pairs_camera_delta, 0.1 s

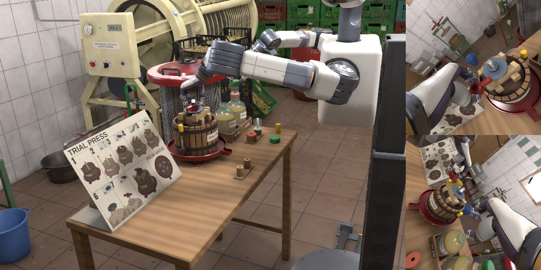R 146 -246 1735, -26 84 47, -93 -9 -35, 32, tips 15 23 125, 24 70 125, 7 70 125, -10 40 66, -22 39 59. L -38 -122 1578, 1 91 42, 82 23 -53, 27, tips 15 -25 124, 24 -67 125, 6 -66 125, -10 -43 56, -22 -42 51. Base. Camera 1530, -7 -92 -38

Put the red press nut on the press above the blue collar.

R: position x=+0 y=+0 z=+0 rotation rx=+0.0 ry=+0.0 rz=+0.0 grip=+1 thumb thumb_x=+0 thumb_y=+0 thumb_z=+0 index index_x=+0 index_y=+0 index_z=+0 middle middle_x=+0 middle_y=+0 middle_z=+0 ring ring_x=+0 ring_y=+0 ring_z=+0 little little_x=+1 little_y=+0 little_z=-1 | L: position x=-4 y=-36 z=+23 rotation rx=-1.0 ry=-14.3 rz=-5.9 grip=-15 thumb thumb_x=+1 thumb_y=-21 thumb_z=-6 index index_x=-2 index_y=+11 index_z=-3 middle middle_x=+0 middle_y=+10 middle_z=-4 ring ring_x=+0 ring_y=+0 ring_z=+0 little little_x=+0 little_y=+0 little_z=+0 | base forward=+0 left=+0 turn_left=+0.0
